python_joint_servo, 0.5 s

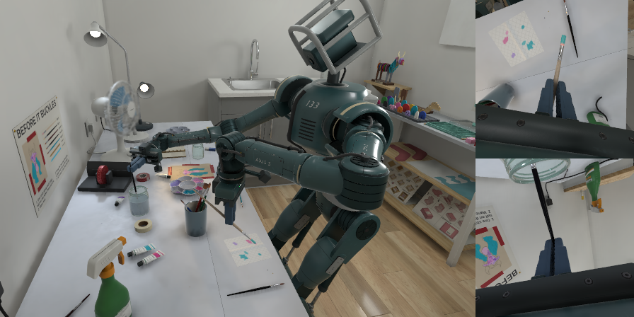R joints 52 21 -36 45 -56 53 -88, 693 -126 188, 49 86 -11, -87 50 1, 3. L joints 95 59 -95 113 93 -88 -156, 417 250 200, -1 0 -100, 50 87 0, 7. Torso joints 368. Base. Camera 572 908 685, -23 -88 -42, -97 23 3
right.servo_j([0.913, 0.375, -0.628, 0.790, -0.971, 0.919, -1.528])
right.gripper.move(0.003)
left.servo_j([1.662, 1.022, -1.666, 1.975, 1.615, -1.540, -2.717])
left.gripper.move(0.007)
torso.move(0.368)
base.move(0.000, 0.000, 0.000)

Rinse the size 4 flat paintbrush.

right.servo_j([0.881, 0.404, -0.640, 0.880, -0.981, 0.881, -1.483])
right.gripper.move(0.000)
left.gripper.move(0.000)
